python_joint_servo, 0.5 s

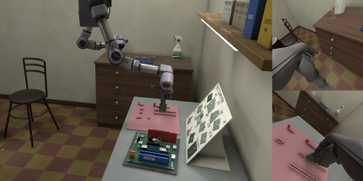R joints 15 28 66 65 -82 -93, 447 -404 62, 3 -1 -100, 24 97 0, 5, tips 15 38 124, 21 53 124, 5 62 125, -12 41 57, -27 38 52. L joints -29 -2 123 -27 -100 139, 219 359 139, 39 3 -92, 69 -67 27, 96, tips 15 12 123, 26 -105 124, 5 -106 125, -16 -106 122, -40 -102 103. Torso joints 618. Base. Camera 89 -1758 713, 12 92 -38, 99 -11 4
right.servo_j([0.261, 0.496, 1.154, 1.130, -1.430, -1.622])
right.gripper.move(0.005)
right.move_thumb(0.015, 0.038, 0.124)
right.move_index(0.021, 0.053, 0.124)
right.move_middle(0.005, 0.062, 0.125)
right.move_ring(-0.012, 0.041, 0.057)
right.move_little(-0.027, 0.038, 0.052)
left.servo_j([-0.507, -0.032, 2.149, -0.473, -1.737, 2.434])
left.gripper.move(0.096)
left.move_thumb(0.015, 0.012, 0.123)
left.move_index(0.026, -0.105, 0.124)
left.move_middle(0.005, -0.106, 0.125)
left.move_ring(-0.016, -0.106, 0.122)
left.move_little(-0.040, -0.102, 0.103)
torso.move(0.618)
base.move(0.000, 0.000, 0.000)

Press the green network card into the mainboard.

right.servo_j([0.174, 0.519, 1.261, 1.169, -1.335, -1.641])
right.gripper.move(0.012)
right.move_thumb(0.015, 0.034, 0.124)
right.move_index(0.021, 0.059, 0.125)
right.move_ring(-0.012, 0.041, 0.060)
right.move_little(-0.027, 0.038, 0.055)
